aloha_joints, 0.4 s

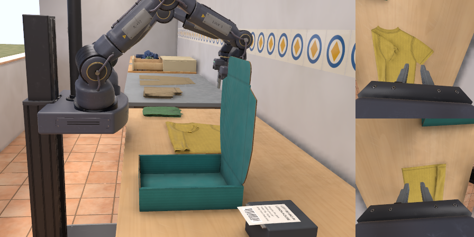R joints -16 48 -20 70 -5 70 95, 563 -192 207, -11 0 -99, -99 0 11, 30. L joints -22 60 -24 53 1 76 98, 614 115 210, -7 0 -100, 100 -1 -7, 31. Torso joints 579. Base. Camera 200 -1449 458, 13 96 -25, 99 -12 3
[-0.380, 1.040, -0.415, 0.930, 0.018, 1.332, 1.711, 0.28, -0.278, 0.842, -0.354, 1.222, -0.091, 1.229, 1.649, 0.27, 0.579, 0.000, 0.000, 0.000]

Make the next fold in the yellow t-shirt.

[-0.387, 1.025, -0.416, 0.951, 0.016, 1.323, 1.712, 0.28, -0.284, 0.829, -0.356, 1.239, -0.093, 1.222, 1.652, 0.27, 0.579, 0.023, 0.000, 0.000]
